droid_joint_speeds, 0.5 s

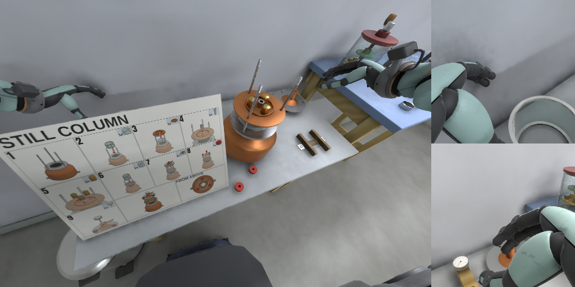R joints -5 83 47 125 84 -74 113, 526 -412 253, 56 45 -70, 70 -71 10, 31, tips 12 18 104, 20 61 105, 5 61 105. L joints 76 81 -54 101 105 -46 57, 632 217 131, -4 -57 -82, -100 7 0, 81, tips 13 24 94, 18 -103 95, 4 -104 97. Torso joints 98. Base. Head -14 37. Camera 250 -22 457, 52 -19 -83, -23 -97 8

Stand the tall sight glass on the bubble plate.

[0.00, 0.00, 0.00, 0.00, 0.00, 0.00, 0.00, 0.61, 0.000, 0.000, 0.000, 0.000, 0.000, 0.000, 0.000, 0.000, 0.000, -0.04, -0.09, -0.05, 0.03, -0.22, 0.09, 0.12, 0.00, 0.000, 0.000, 0.000, 0.000, 0.000, 0.000, 0.000, 0.000, 0.000, 0.000, 0.000, 0.000, 0.000, 0.00, 0.00]
